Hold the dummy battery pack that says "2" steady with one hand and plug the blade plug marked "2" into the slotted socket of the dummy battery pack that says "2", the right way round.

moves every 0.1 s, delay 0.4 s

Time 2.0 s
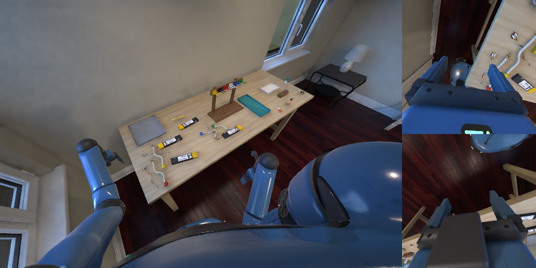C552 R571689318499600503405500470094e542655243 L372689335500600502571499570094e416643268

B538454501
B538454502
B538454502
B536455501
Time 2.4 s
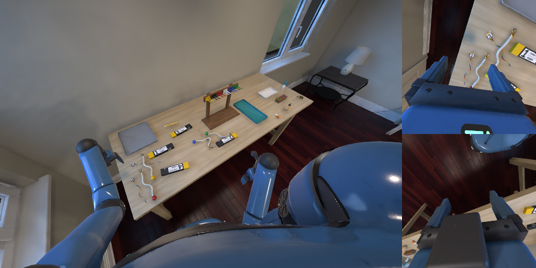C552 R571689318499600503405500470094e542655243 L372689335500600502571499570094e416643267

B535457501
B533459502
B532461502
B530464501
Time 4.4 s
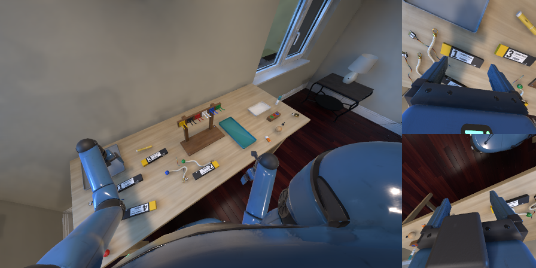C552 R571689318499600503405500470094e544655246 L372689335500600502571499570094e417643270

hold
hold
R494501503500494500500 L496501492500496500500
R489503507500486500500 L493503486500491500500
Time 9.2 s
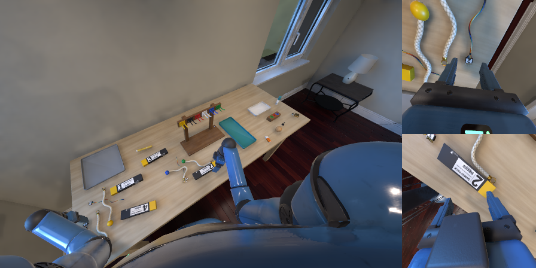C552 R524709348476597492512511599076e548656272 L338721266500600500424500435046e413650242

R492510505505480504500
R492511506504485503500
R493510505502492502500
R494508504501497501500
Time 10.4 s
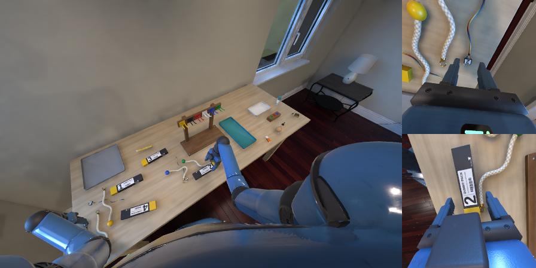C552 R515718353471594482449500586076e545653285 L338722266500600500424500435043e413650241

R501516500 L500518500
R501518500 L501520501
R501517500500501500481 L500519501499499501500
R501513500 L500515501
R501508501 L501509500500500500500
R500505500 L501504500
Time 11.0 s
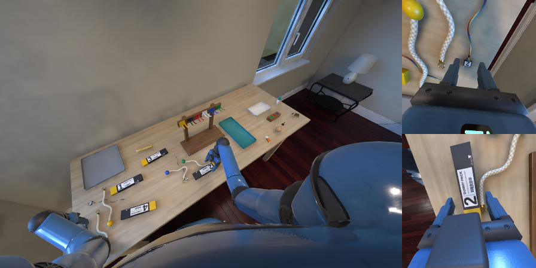C552 R516722353471594482449500586068e545653286 L338726266500600500425501434043e412649242

L500501500
R502499497
R503499495
R503500494
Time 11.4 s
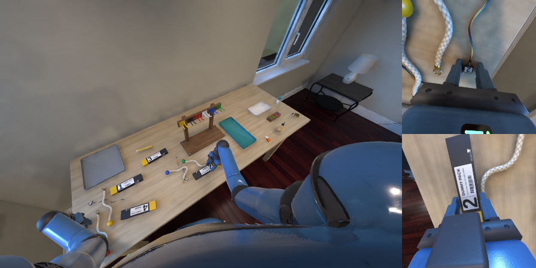C552 R516728353470594482449500586049e545652287 L338733266500600499425500433035e410648243

R504500493
R503502494
R502505496
R501506498
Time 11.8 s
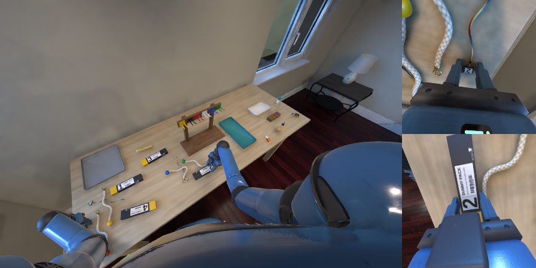C552 R517728352470594483449500586049e546653285 L338733266500600500425500433035e410648243

R501506499
hold
R500502500
hold
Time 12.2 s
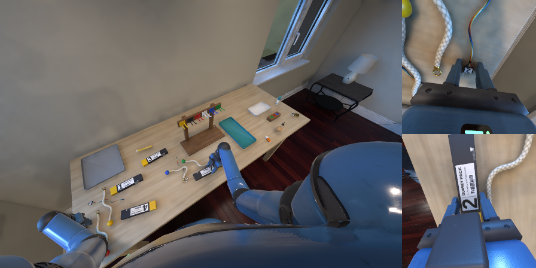C552 R518730350470594483449500586049e546653284 L338733267500600500425500433035e410648243

hold
hold
R500500500500499500490 L500500500500500500465
R500500500500499500490
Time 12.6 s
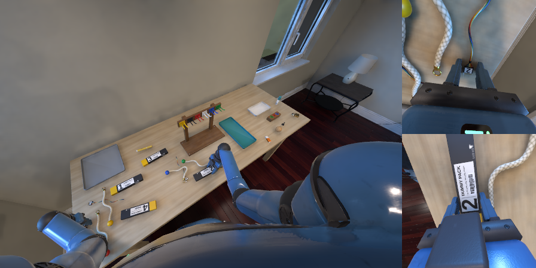C552 R518731350471594482449500586049e546653284 L338733266500600500425500433035e410648243

R500500500500500500490
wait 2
R500500500500500500490
R500500500501500500490
R500500500500500500490
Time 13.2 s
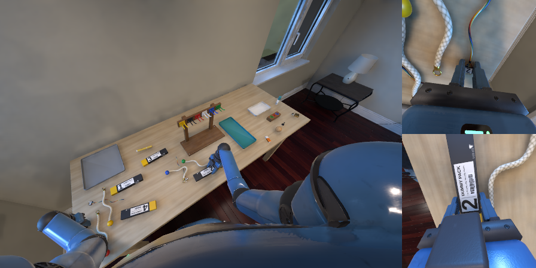C552 R518731350471594482449500586049e546653284 L338733266500600500425500433022e410648243

R500500500500500500500
hold
hold
hold
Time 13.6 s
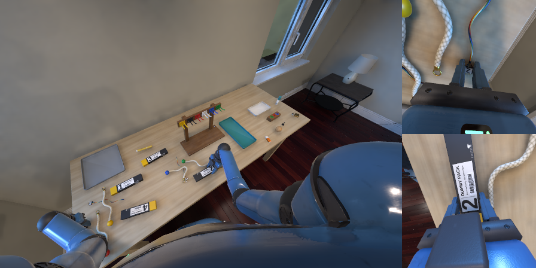C552 R518731350471594482449500586048e546653284 L338733266500600500425500433021e410648243

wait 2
L503490501
L507479503
L511471505500503500500
R500500500 L514465507500507500500
L519461511500513500500
L526462515500520501500
L533469519501525502500
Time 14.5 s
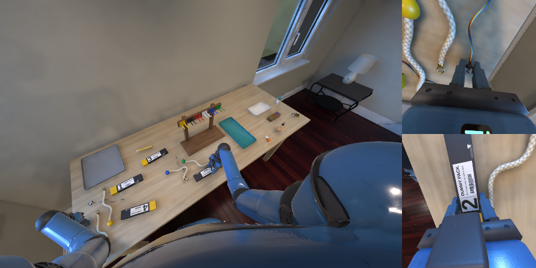C552 R518731350471594482449500586048e546653284 L340727267500600500425500434021e415651242

L539478523501528502500
L543488525501529503500
L545495526501529503500
L545499526502529503500
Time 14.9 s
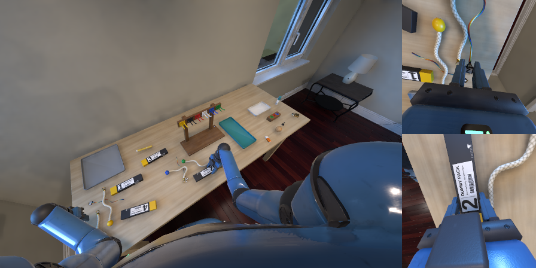C552 R518731350471594482449500586048e546653284 L350710273497600500411498454021e426654240

L545500527502529503500
L546501527502529504500
L546501527502529503500
L546500527502529503500
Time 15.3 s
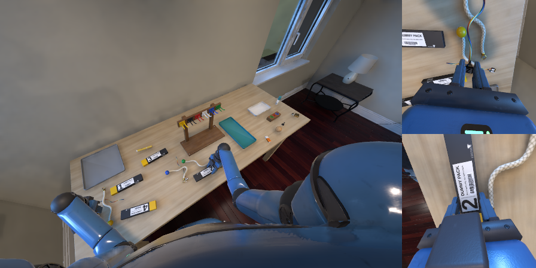C552 R518731350471594482449500586048e546653284 L369705284493600504400493496021e439656236

L546500526501529502500
L546500526501529502500
L547500527501529501500
L547500527500529501500
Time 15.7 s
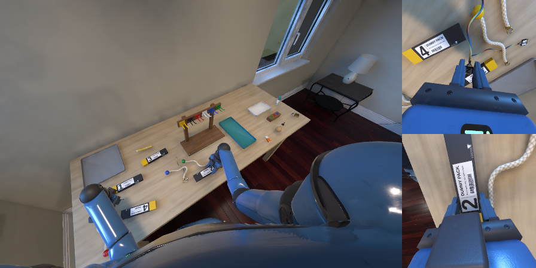C552 R518731350471594482449500586048e546653284 L386705295491599509407488534021e445657231

L546500527500529501500
L547500526500529501500
L547501526499529501500
L547501526498529501500
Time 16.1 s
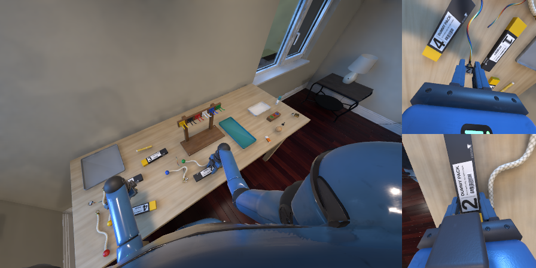C552 R518731350471594482449500586048e546653284 L407705306492599514431484571021e447656227

L547500526498529501500
L547500525497529501500
L546500525496529501500
L546500525496529501500
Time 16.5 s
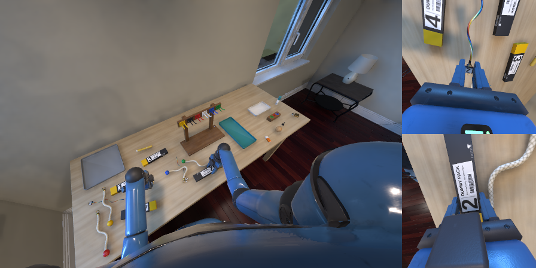C552 R518731350471594482449500586048e546653284 L427705318496599515469484594021e446657231

L547499525496529501500
L547499525496529502500
L546500525496529502500
L545503524496529501500
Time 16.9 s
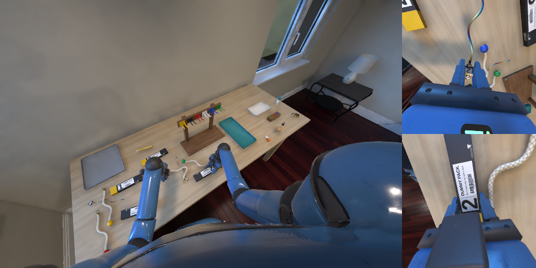C552 R518731350471594482449500586048e546653284 L448706329499599511513489599021e446656243

L544507523497528501500
L540517520498525501500
L534527516499521500500
L524533510500515499500
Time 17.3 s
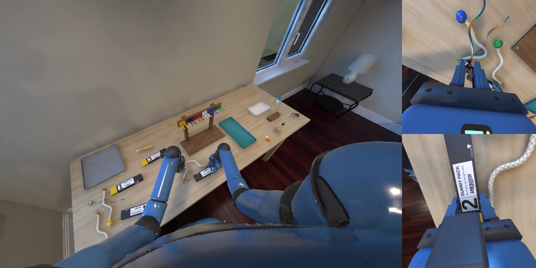C552 R518731350471594482449500586048e546653284 L468706340500600504555496584021e452652260

L515535505500508499500
L508531502501503500500
L504526501501501500500
L502519500
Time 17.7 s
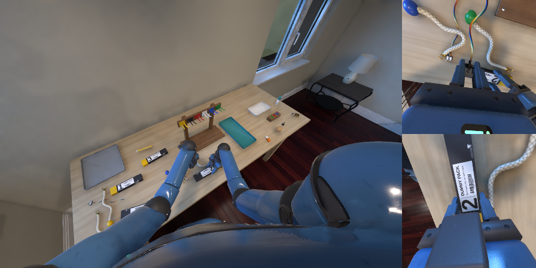C552 R518731350471594482449500586048e546653284 L486713349499600500583501556021e461644274

L502512500
L501507500
hold
hold
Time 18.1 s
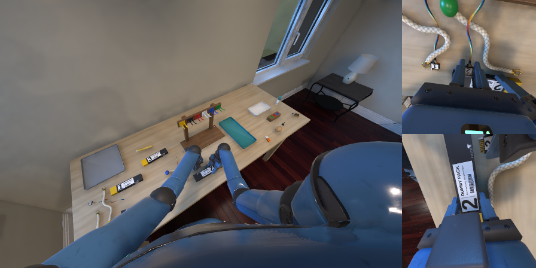C552 R518731350471594482449500586048e546653284 L491727351499600500587501549021e465639281

hold
hold
hold
hold
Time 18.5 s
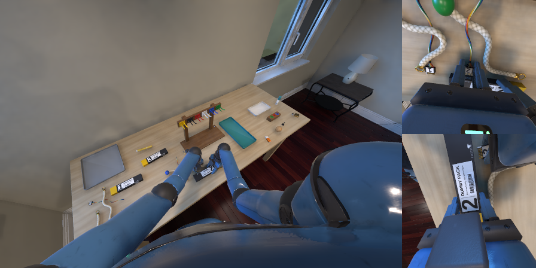C552 R518731350471594482449500586048e546653284 L491731351500600500587500550021e466637284

L501499497
L501499494500501500500
L501500495
L501500498
L502500498
R499501501 L502500497
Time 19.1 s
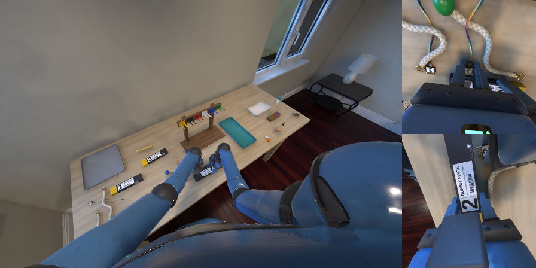C552 R518731350471594482449500586048e546653284 L492731350500600500587500550021e466637283

R499502502501501500500 L502500496499500499500
R499503502501502500500 L502500497
R498503503501503500500
hold
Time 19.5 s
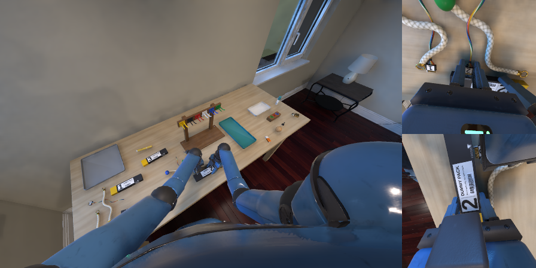C552 R518731350471594482449500586048e546653284 L492731349500600500587500549021e466639281

hold
R498504503501504501500 L502500497
R498505504501505501500 L503500495498500499500
R497506505502505501500 L503500494
R496507506502506501500 L504500493
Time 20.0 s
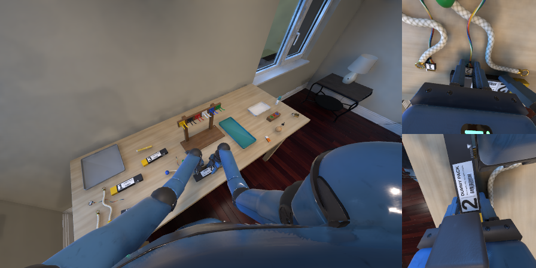C552 R518731350471594482449500586048e546653285 L492731349500600500587500549021e465639281

R496507507502507501500 L505500492497501499500
R496507508 L506500491496501498500
R495507509503508501500 L506500491
L505500492496500498500
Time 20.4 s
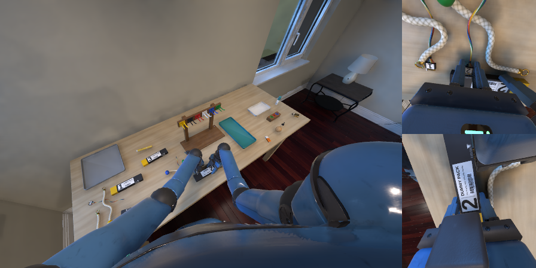C552 R518731350471594482449501586048e546653285 L493731348500600501587499549021e466640280

L505500493
hold
hold
R496506507503506500500 L504500495
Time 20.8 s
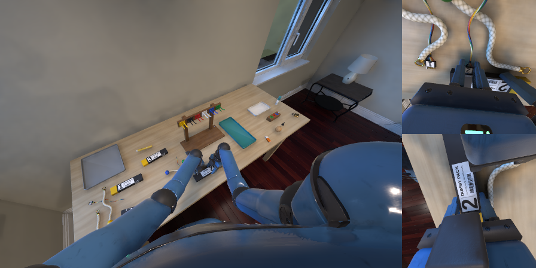C552 R518731350470594482450501586048e546653286 L493731347500600501587500549021e465640280

R497505505503504500500 L503500497498501499500
R499503503502502500500 L501500499
R500501501502500499500 L500500500499500500500
R500500499501499499500 L499500502500500501500
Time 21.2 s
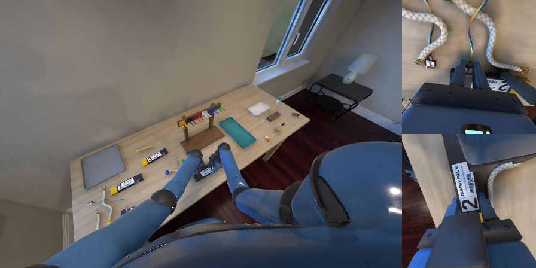C552 R518731350470594482450501586048e546653286 L493731347500600501587500549021e465640279

R501500498500498500500 L499500502
L499500502501500500500
hold
hold
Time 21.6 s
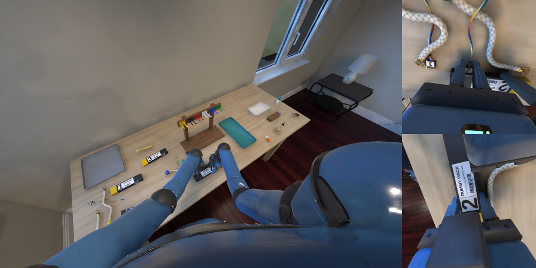C552 R518731350470594482449501586048e546653285 L493731347500600500587500549021e465640279

R501500498500498499500
hold
hold
R501500499500499500500 L499500501
R500500499501500500518 L500500500501500500514
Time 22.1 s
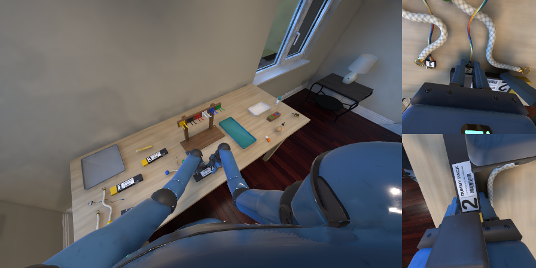C552 R518731350470594482449500586048e546653284 L493731347500600500587500549021e465640279

hold
L500500500
hold
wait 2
R500499500 L500498500
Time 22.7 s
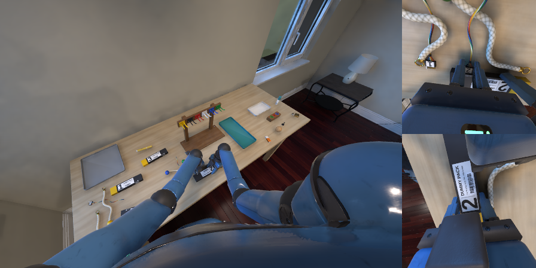C552 R518731350470594483450500586059e546653284 L493731347500600500587500549021e465640279

R500493500 L500491499
R501487500 L499483499
R503481501501500499500 L497475498503500499500
R505476503504500498500 L495469495506500498500
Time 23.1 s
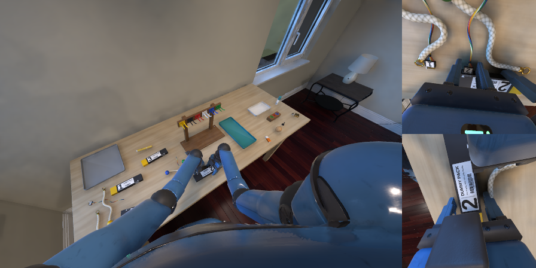C552 R518731350470594483449500586066e546653284 L493731347500600500587500549035e465640279

R507474505508501496500 L494469493508500497500
R510475507511501494500 L494472492509500496500
R511478507511501495500 L495478493507500497500
R510482507509501496500 L496485495505500498500
